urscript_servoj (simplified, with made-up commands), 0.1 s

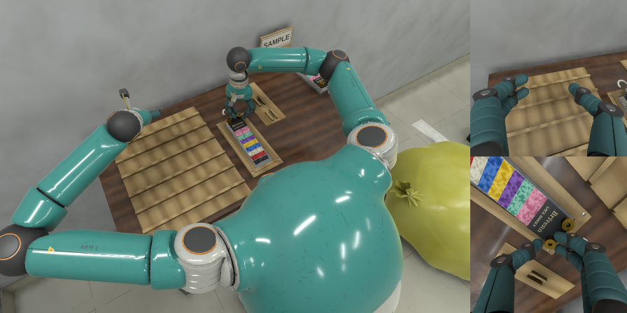R joints 96 53 -59 100 -91 99 -153, 495 -125 60, 0 0 -100, 76 65 0, 17, tips 0 -18 145, 12 16 146, -12 17 147. L joints 94 85 -57 127 -115 62 -33, 558 193 185, 72 -23 -65, -30 -95 0, 63, tips 0 41 146, 12 -40 147, -12 -40 146. Torso joints 430. Base. Camera -96 240 811, 49 -28 -83, -53 -85 -3
right: servoj([1.6746, 0.9289, -1.0368, 1.7524, -1.5804, 1.7338, -2.6662])
right: rq_move(220)
right: set_thumb([0.000, -0.018, 0.145])
right: set_index([0.012, 0.016, 0.146])
right: set_middle([-0.012, 0.017, 0.147])
left: servoj([1.6392, 1.4886, -0.9879, 2.2143, -2.0124, 1.0858, -0.5809])
left: rq_move(127)
left: set_thumb([0.000, 0.041, 0.146])
left: set_index([0.012, -0.040, 0.147])
left: set_middle([-0.012, -0.040, 0.146])
set_torso([0.430])
set_base([0.000, 0.000, 0.0000])

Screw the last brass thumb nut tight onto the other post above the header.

right: servoj([1.6746, 0.9288, -1.0368, 1.7523, -1.5805, 1.7338, -2.6837])
right: set_thumb([0.000, -0.017, 0.145])
right: set_index([0.012, 0.017, 0.147])
right: set_middle([-0.012, 0.016, 0.147])
left: servoj([1.6396, 1.4883, -0.9881, 2.2144, -2.0128, 1.0867, -0.5811])
left: rq_move(126)
